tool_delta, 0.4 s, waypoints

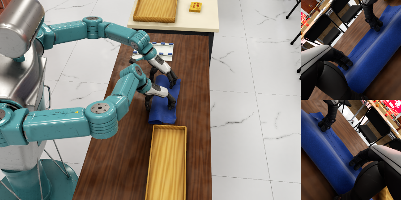R 20 974 989, 0 100 0, 99 0 12, 76, tips 15 1 124, 21 92 125, 4 92 125. L 36 974 1139, 0 100 0, -94 0 33, 76, tips 15 -1 125, 21 -92 125, 4 -92 126. Base. Camera 991, -1 69 73, 100 2 0

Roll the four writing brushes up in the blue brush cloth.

R500500504500500500500t500500500i500500500m500500500 L500499504500500500501t500500500i500500500m500500500 B500500500
